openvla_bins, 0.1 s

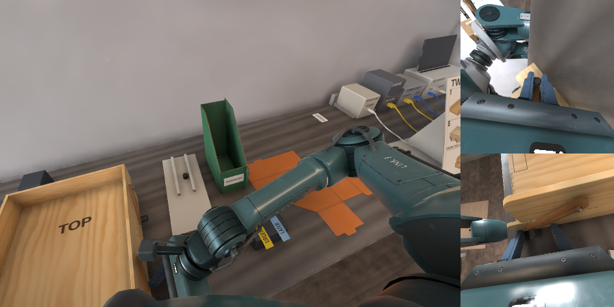R -136 275 403, -59 74 33, -40 -62 67, 55. L -405 356 310, 87 42 26, -30 1 96, 15. Base. Head -23 42. Camera 498, 0 -74 -67

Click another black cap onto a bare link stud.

127 128 128 128 128 128 126 129 127 129 128 128 128 1 128 128 128 128 128
